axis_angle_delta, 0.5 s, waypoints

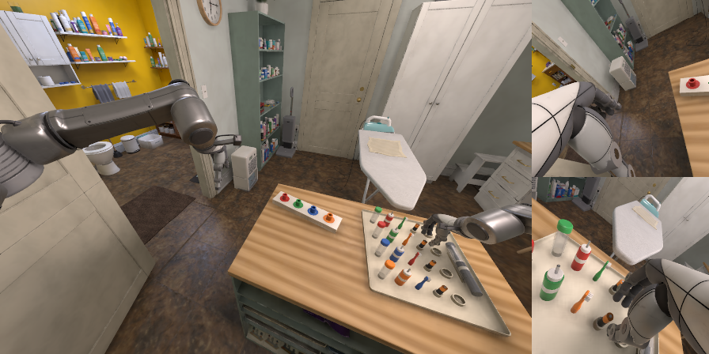R 518 -675 81, 3 -2 -100, 90 -43 4, 35, tips 14 26 134, 26 76 136, 7 76 135, -11 44 71. L 638 92 337, 0 0 -100, -100 0 0, 104, tips 9 10 133, 25 -112 135, 6 -113 135, -11 -113 131. Base. Camera 143 -10 663, 82 -7 -57, -8 -100 0

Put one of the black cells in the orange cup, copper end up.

right position: 0.2 0.1 0.0; gripper: 3.5; thumb: 0.0 0.0 0.0; index: 0.0 0.0 0.0; middle: 0.0 0.1 0.0; ring: 0.0 0.0 0.0
left position: 0.0 0.0 0.0; rotation: -0.71 -0.70 -0.05 0.1
base: 0.0 0.0 0.0
